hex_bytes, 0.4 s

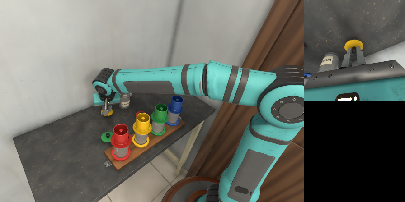R -156 578 609, -12 94 32, -93 0 -36, 14. Camera 613, 7 63 77, 99 -12 0

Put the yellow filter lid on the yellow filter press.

855721404800800800FF2
